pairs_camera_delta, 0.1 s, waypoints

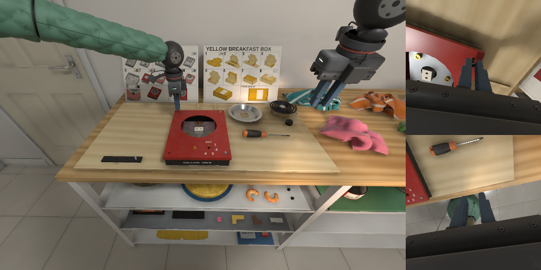R 308 -89 423, 0 65 76, 100 1 -2, 21. L -111 -129 712, 0 75 66, -10 -65 75, 8. Base. Camera 476, 0 -75 -66

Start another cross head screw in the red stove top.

R: position x=+0 y=+0 z=+0 rotation rx=+0.0 ry=+0.0 rz=-0.1 | L: position x=+0 y=+7 z=+7 grip=-3 | base forward=+0 left=+0 turn_left=+0.0
